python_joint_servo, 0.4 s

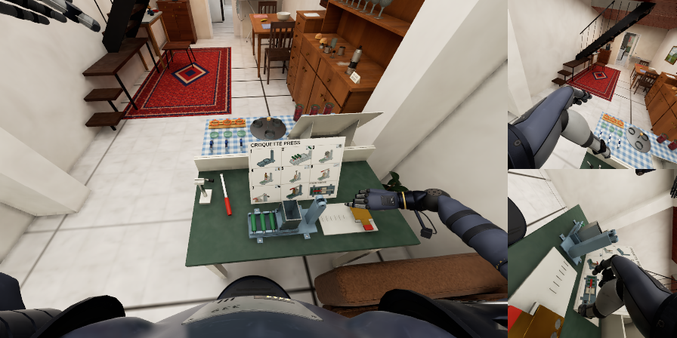R joints 0 65 -19 75 131 -65 -133, 430 -423 898, 42 24 -87, -6 97 24, 45, tips 15 6 125, 15 88 126, 7 43 74, -10 40 66, -22 39 60. L joints 92 60 -34 121 64 -103 102, 496 278 1471, 60 -47 -65, -70 -70 -13, 96, tips 15 12 123, 21 -106 124, 4 -106 125, -13 -107 122, -28 -104 102. Torso joints 820. Base. Head -1 52. Camera 125 -1 1525, 62 -1 -78, -2 -100 0
right.servo_j([0.002, 1.142, -0.334, 1.314, 2.292, -1.141, -2.322])
right.gripper.move(0.045)
right.move_thumb(0.015, 0.006, 0.125)
right.move_index(0.015, 0.088, 0.126)
right.move_middle(0.007, 0.043, 0.074)
right.move_ring(-0.010, 0.040, 0.066)
right.move_little(-0.022, 0.039, 0.060)
left.servo_j([1.603, 1.047, -0.601, 2.112, 1.111, -1.792, 1.779])
left.gripper.move(0.096)
left.move_thumb(0.015, 0.012, 0.123)
left.move_index(0.021, -0.106, 0.124)
left.move_middle(0.004, -0.106, 0.125)
left.move_ring(-0.013, -0.107, 0.122)
left.move_little(-0.028, -0.104, 0.102)
torso.move(0.820)
base.move(0.000, 0.000, 0.000)
head.move(-0.018, 0.900)

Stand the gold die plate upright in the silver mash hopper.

right.servo_j([-0.216, 1.188, -0.258, 1.279, 2.260, -1.033, -2.517])
right.gripper.move(0.044)
right.move_index(0.015, 0.087, 0.126)
right.move_ring(-0.010, 0.040, 0.067)
right.move_little(-0.021, 0.039, 0.060)
left.servo_j([1.603, 1.047, -0.602, 2.111, 1.110, -1.792, 1.778])
